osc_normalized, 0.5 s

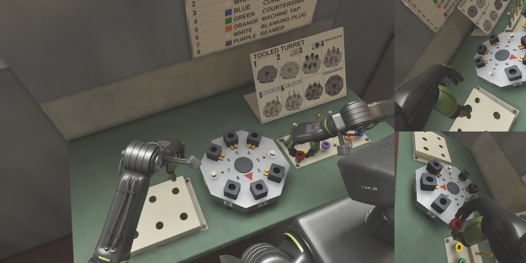R 339 -84 157, -1 -1 -100, 64 76 -1, 25, tips 15 25 124, 23 66 125, 6 64 125, -10 43 56, -22 42 51. L 380 313 276, 0 0 -100, -86 51 0, 58, tips 15 -10 125, 24 -83 126, 6 -83 125, -10 -40 66, -21 -40 59. Base. Camera -42 339 929, 61 -15 -78, -34 -93 -10

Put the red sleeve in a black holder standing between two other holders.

[-0.163, 0.696, 0.107, 0.006, -0.002, 0.379, 0.79, 0.000, 0.000, 0.000, 0.000, 0.000, 0.000, 0.000, 0.000, 0.000, 0.000, 0.000, 0.000, 0.000, 0.000, 0.000, -0.001, 0.004, -0.003, 0.000, 0.000, 0.000, -0.21, 0.000, 0.000, 0.000, 0.000, 0.000, 0.000, 0.000, 0.000, 0.000, 0.000, 0.000, 0.000, 0.000, 0.000, 0.000, 0.000, 0.000, 0.000]
